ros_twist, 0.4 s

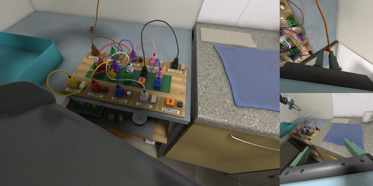R 409 -354 1102, 59 70 -40, 77 -64 1, 110. L 596 320 1124, 60 -29 -75, 75 -12 65, 17. Base. Head 28 55. Camera 186 33 1262, 51 27 -82, 47 -88 0

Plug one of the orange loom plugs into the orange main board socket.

right_twist: {linear: {x: 0.000, y: 0.000, z: 0.000}, angular: {x: 0.00, y: 0.00, z: 0.00}}
right_gripper: {position: 0.110}
left_twist: {linear: {x: 0.000, y: 0.000, z: 0.000}, angular: {x: 0.00, y: 0.00, z: 0.00}}
left_gripper: {position: 0.000}
cmd_vel: {linear: {x: 0.008, y: 0.001}, angular: {z: 0.000}}
head: {pan: 0.00, tilt: 0.00}
